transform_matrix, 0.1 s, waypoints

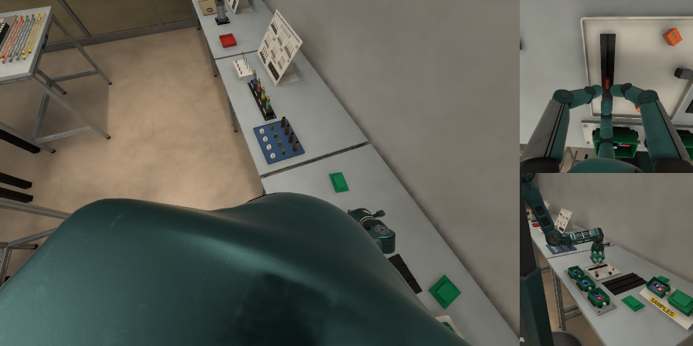R 367 -270 57, 4 4 -100, -97 -26 -5, 16, tips 0 -16 152, 14 8 152, -14 8 152. Base. Camera 86 26 859, 39 19 -90, 43 -90 0
matrix: 0.257 -0.966 0.038 0.367 -0.966 -0.256 0.038 -0.270 -0.027 -0.047 -0.999 0.057; gripper: 0.016; thumb: 0.000 -0.016 0.152; index: 0.014 0.008 0.152; middle: -0.014 0.008 0.152
base: 0.000 0.000 0.000

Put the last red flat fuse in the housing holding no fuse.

matrix: 0.251 -0.967 0.036 0.366 -0.968 -0.249 0.036 -0.270 -0.026 -0.044 -0.999 0.042; index: 0.014 0.009 0.152
